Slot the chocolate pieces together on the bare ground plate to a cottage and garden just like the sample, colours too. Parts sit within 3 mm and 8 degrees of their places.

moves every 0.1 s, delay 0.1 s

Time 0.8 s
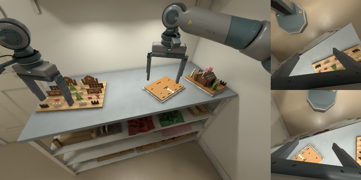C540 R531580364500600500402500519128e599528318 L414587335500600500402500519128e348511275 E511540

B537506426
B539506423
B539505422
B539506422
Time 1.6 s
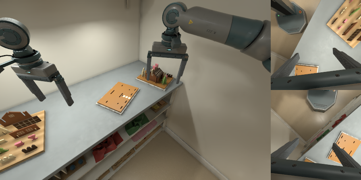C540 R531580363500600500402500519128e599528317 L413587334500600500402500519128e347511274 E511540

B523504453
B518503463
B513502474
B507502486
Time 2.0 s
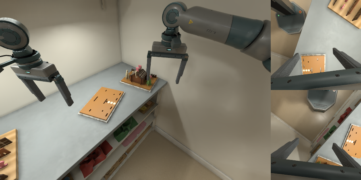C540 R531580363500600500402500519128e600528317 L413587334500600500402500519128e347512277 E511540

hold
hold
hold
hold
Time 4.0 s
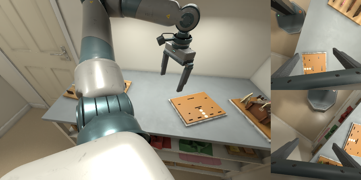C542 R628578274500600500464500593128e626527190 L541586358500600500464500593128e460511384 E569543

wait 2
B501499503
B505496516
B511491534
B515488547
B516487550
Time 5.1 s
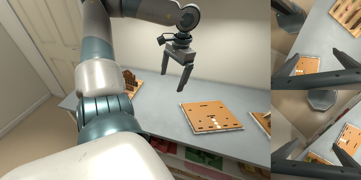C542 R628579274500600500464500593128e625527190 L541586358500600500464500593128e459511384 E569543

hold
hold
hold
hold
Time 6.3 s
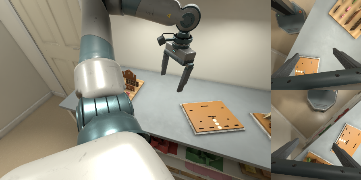C542 R628578274500600500464500593128e626527190 L541586358500600500464500593128e460507382 E569543

L497498499500500500460e503468482
L491494502500498500460e494480487
L482491506500495500460e481495492
L468494512500491500460e464513498
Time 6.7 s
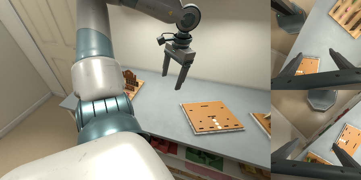C542 R628579274500600500464500593128e626527190 L541586359500600500464500593088e460497377 E569543

L456501518500487500460e452521497
L448509521501483500470e446518491
L444514522501480500500e446511483
L444516521501478501500e448503477
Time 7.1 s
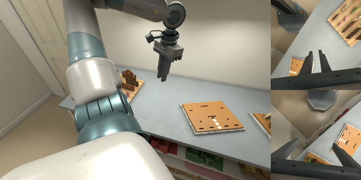C542 R628578274500600500464500593128e626527190 L529586364500600499452501588018e445502375 E569543

L444516521500476501500e453497472
L445516521500475501500
L447516521501475501500
L449515520501475501500
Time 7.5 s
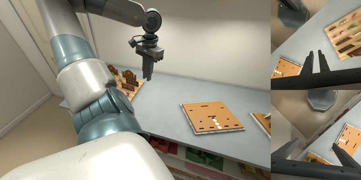C542 R628578274500600500464500593128e627527190 L511591372501600499431501572018e428502366 E569543

L451514519501476501500
L452514518501476501500
L454513518501475501500
L455513517500475501500
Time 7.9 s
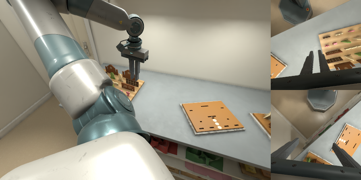C542 R628578274500600500464500593128e627527190 L495597378500600500414501551018e418500356 E569543

L456513517500475501500
L456513517500476500500
L456513517501476500500
L457512517501475500500e492494485
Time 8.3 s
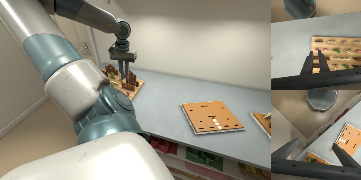C542 R628578274500600500464500593128e627527190 L481601385500600499403500525018e412498349 E569543

L457512517501475501500e494495488
L457512516500475501500e495496490
L457513517500476501500
L457513517501476501500
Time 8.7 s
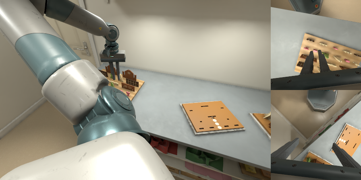C542 R628579274500600500464500593128e627527190 L467606390500600500400500496018e409497344 E569543

L456513517501476501500
L455513517501475500500
L455513517500475500500
L454513518500475500500
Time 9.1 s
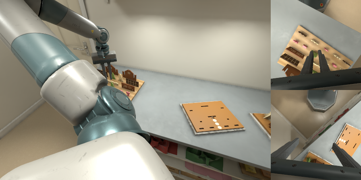C542 R628579274500600500464500593128e627527190 L453611396500600500405500469018e406498341 E569543

L453514519500476501500
L452514519501476501500e501504505
L450515520501476501500e501506507
L447515521501475501500
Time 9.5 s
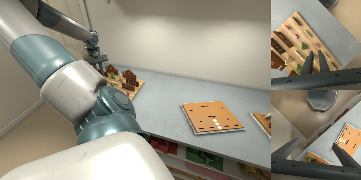C542 R628578274500600500464500593128e627527190 L438615403500600499417500444018e404500341 E569543

L444516522501475501500
L441518523501476500500
L440520524500477500500
L444522523500481500500
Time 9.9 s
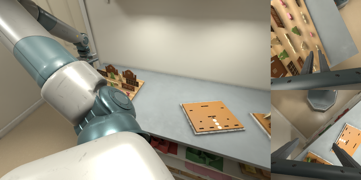C542 R628578274500600500464500593128e627527190 L420621410500600500436500423018e403504343 E569543

L450523520500484501500
L463523515501489501500
R500500498 L475520509501493501500
L486514504
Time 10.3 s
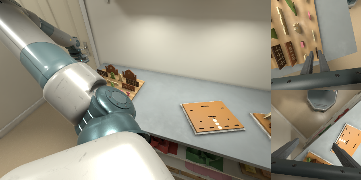C542 R629578274500600500464500593128e627527190 L404629417501600499453500412018e401514347 E569543

hold
hold
hold
hold
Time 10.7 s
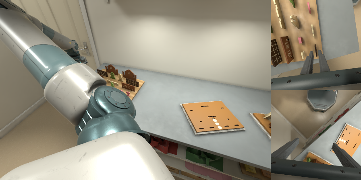C542 R629579274500600500464500593128e627527190 L400633419500600500455500411018e400517348 E569543

hold
hold
L500498498
hold
L499498498
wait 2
L499506499
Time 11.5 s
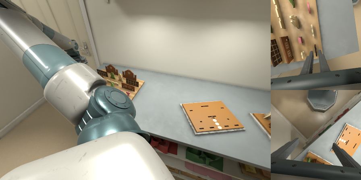C542 R629579274500600500464500593128e627527190 L400632419500600500455500411018e400517348 E569543

L498513499
L499522499
L499525499
L499523499
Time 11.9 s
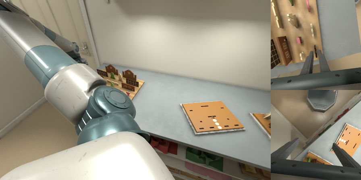C542 R629579274500600500464500593128e627527190 L400637419500600500455500411018e400519349 E569543

L499518499
hold
L499504498
hold
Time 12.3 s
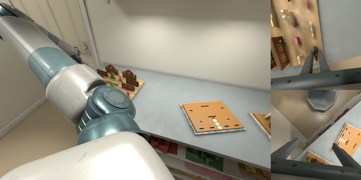C542 R629579274500600500464500593128e627527190 L400643419500600500455500411018e400523351 E569543

hold
L500499499
hold
L500499499501500500482
hold
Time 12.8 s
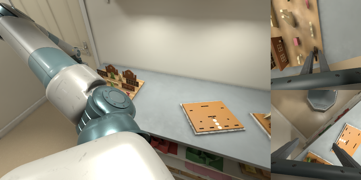C542 R629579274500600500464500593128e627527190 L400643419500600500455500411016e400523351 E569543

hold
hold
L499495499
L499488499
L501477498
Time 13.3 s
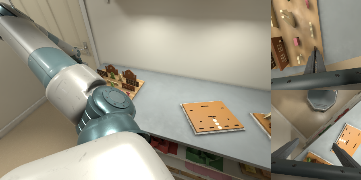C542 R629579274500600500464500593128e627527190 L400643419500600501455501411005e400523351 E569543

L504465496
L516459491500503500500
L532459484500507500500
L548467476499512500500
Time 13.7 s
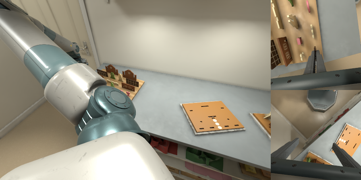C542 R629579274500600500464500593128e627527190 L401634418500600501454501411005e400516348 E569543

L558477471499515500500
L563487469499518499500
L565494468500520499500
L566498467500522499500
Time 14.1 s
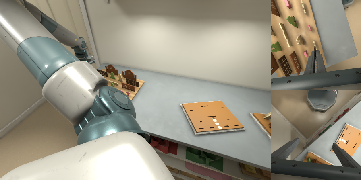C542 R629579274500600500464500593128e627527190 L418625410499600501441500419005e404505345 E569543

L566499467500523499500e514487506
L565499467499524499500e514491509
L564499468499525499500
L561499469499525499500
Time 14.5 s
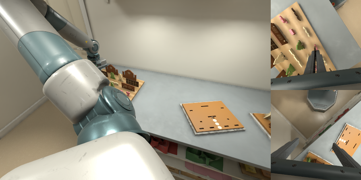C542 R628579274500600500464500593128e627527190 L440625400499600501423500436005e409499346 E569543

L559500470500525499500
L557500471500525499500
L556500471500526499500
L555499472500526500500
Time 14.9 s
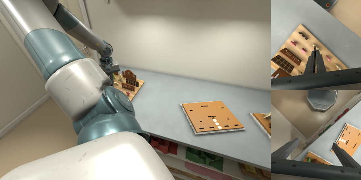C542 R628579274500600500464500593128e627527190 L460625391499600501408500461005e415497351 E569543

L554499473500525500500
L553499474500525500500
L553500474499525499500
L552500473499525499500
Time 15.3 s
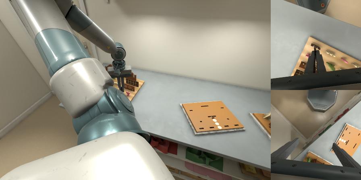C542 R628579274500600500464500593128e627527190 L478625382499600501401499489005e421499359 E569543

L552500473500525499500
L552499473500525499500
L552499474500526499500
L552499474500525499500
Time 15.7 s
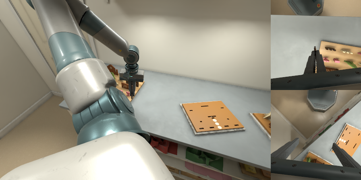C542 R628578274500600500464500593128e627527190 L495626374500600501402499518005e428506369 E569543

L552500474500525500500
L552500474500525500500
L551500475500524499500
L549499475500523499500
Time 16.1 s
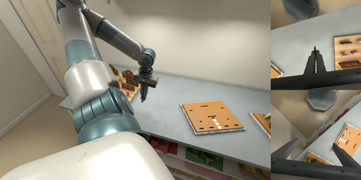C542 R628578274500600500464500593128e627527190 L513626366499600501411499545005e438521381 E569543

L544499477500520499500
L540499479500519500500e544614519
L540500479500518500500e555610510
L546499477500520500500e569599504
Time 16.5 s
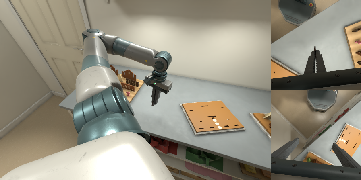C542 R628578274500600500464500593128e627527190 L528626358500600500424500565005e449553390 E569543

L551499474501522500500
L557499471501524500500e589564494
L561499469501525500500e590537493
L564499467501525500500e587513493
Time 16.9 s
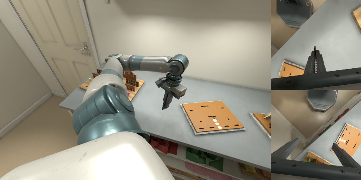C542 R628579274500600500464500593128e627527190 L544626351500600500442500581005e473582391 E569543

L565499467500524499500e582495492
L565499466500522499500e577486491
L565501467500521499500e573480489
L565504467500519499500e569475487
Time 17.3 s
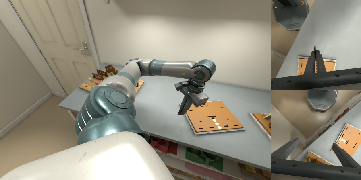C542 R628579274500600500464500593128e626527190 L565627341499600500466500594005e500584389 E569543

L561510469500516499500e562474485
L551518474500512499500e548482486
L537524481500509499500
L520525489
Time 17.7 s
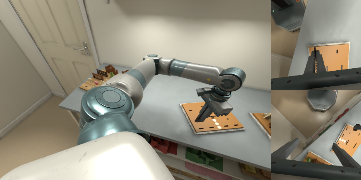C542 R628579274500600500464500593128e626527190 L585629331499600501486499599005e522577384 E569543

L508521495
L502513498
hold
hold
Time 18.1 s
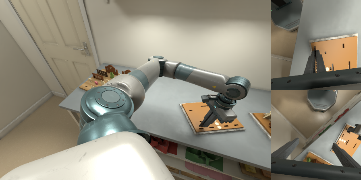C542 R627579274500600500464500593128e626527190 L590637328500600501490499600005e526578382 E569543

hold
hold
hold
L498499499
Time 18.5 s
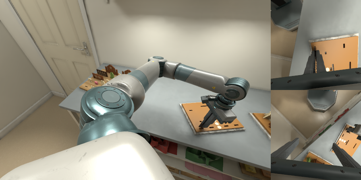C542 R628579274500600500464500593128e626527190 L590637328500600500490500599005e526579382 E569543

L498501498
L498503498
L499505498
L499506499
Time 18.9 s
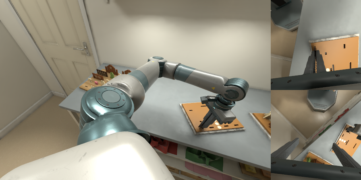C542 R628579274500600500464500593128e626527190 L590638328500600500490500599005e525579382 E569543

L499506499
L499507499
L499507499
L499507499
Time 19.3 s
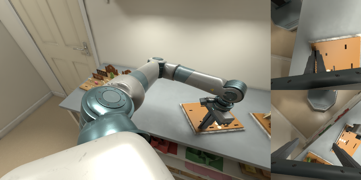C542 R628579274500600500464500593128e626527190 L590640328500600500490500599005e525580382 E569543

L499506499
hold
hold
hold
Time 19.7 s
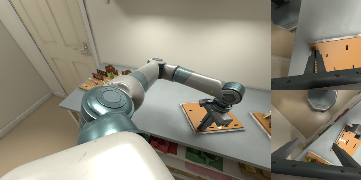C542 R628579274500600500464500593128e626527190 L590642328500600500490500599005e525581381 E569543

L500499499500500500513
hold
hold
L499499498
L499496498
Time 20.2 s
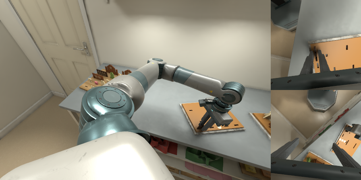C542 R628579274500600500464500593128e626527190 L590643328500600500490500599018e525581381 E569543

L499487498
L497476500
L489466504500497500500
L477463511501494500500
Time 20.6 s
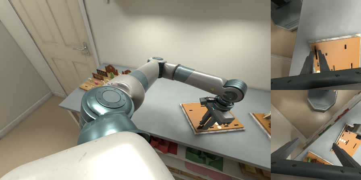C542 R628579274500600500464500593128e626527190 L590638328500600500490500599018e525580382 E569543

L461469519500489500500
L447479525500486500500
L439489529500482500500
L436493530500479500500
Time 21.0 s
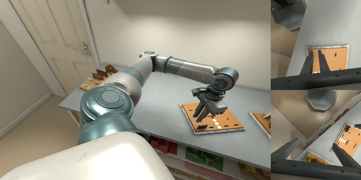C542 R627579274500600500464500593128e626527190 L577629335500600500478500597018e515574387 E569543

L436496529500477501500
L438496528500476501500
L441497526500476501500
L444496526500476501500
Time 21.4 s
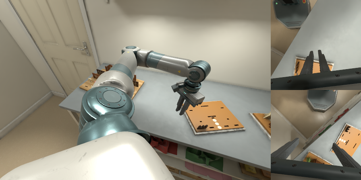C542 R628578274500600500464500593128e626527190 L557628344500600500454500589018e492570393 E569543

L446496525500475500500
L447496524500475500500
L448497523500475500500
L449496522500476501500
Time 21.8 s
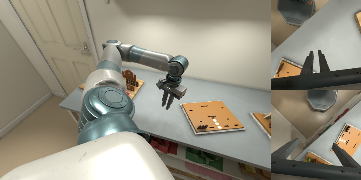C542 R628579274500600500464500593128e626527190 L539627353500600500431500572018e468562394 E569543

L451496522500476501500
L452496521500476501500
L453497521500475500500
L453497521500475500500e445470475
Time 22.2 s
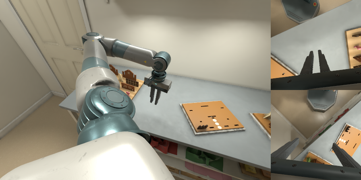C542 R628579274500600500464500593128e627527190 L524626361500600500414500550018e446552389 E569543

L453497521501475500500e447472473
L453496520501476500500e452475471
L453496520500476500500
L453497520500476500500
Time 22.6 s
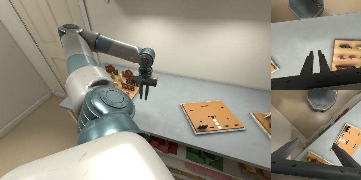C542 R628578274500600500464500593128e627527190 L508625368500600501403500524018e428542381 E569543

L453497520500475500500
L454497520500475500500
L453497520500475500500
L453497521500476501500
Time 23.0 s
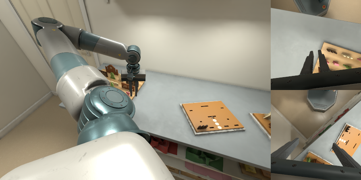C542 R628579274500600500464500593128e627527190 L493625375500600500400500496018e414534369 E569543

L452496521501476501500e471487467
L451496521501476500500
L450497521501475500500
L449497522500475500500
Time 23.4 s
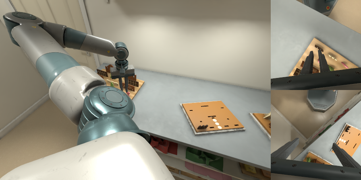C542 R628578274500600500464500593128e627527190 L478624382500600500405500469018e403528358 E569543

L448496522500475500500
L447496523500476500500
L445496524500476501500e483496474
L442496525501476501500
